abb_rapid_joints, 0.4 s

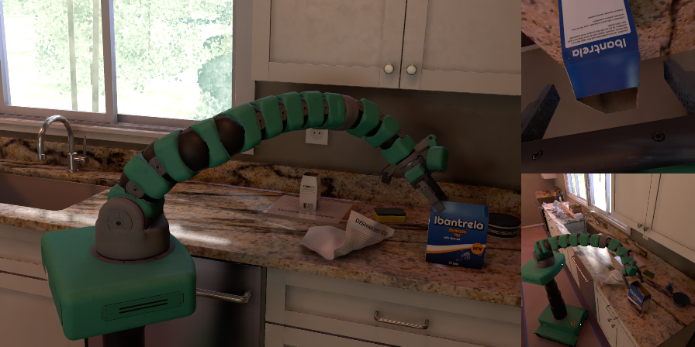R joints 35 22 -26 6 -20 21 69, 839 -111 168, 47 -48 -74, 71 71 0, 110. Torso joints 423. Camera -260 -1191 619, 44 86 -26, 89 -45 3
MoveAbsJ [35.0,21.9,-25.7,5.9,-20.5,20.7,69.0], vmax, fine, tool0;
g_MoveTo 110.0;
Set_torso [423.1];

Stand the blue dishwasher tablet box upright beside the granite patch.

MoveAbsJ [35.0,23.8,-24.9,5.9,-29.0,19.1,71.8], vmax, fine, tool0;
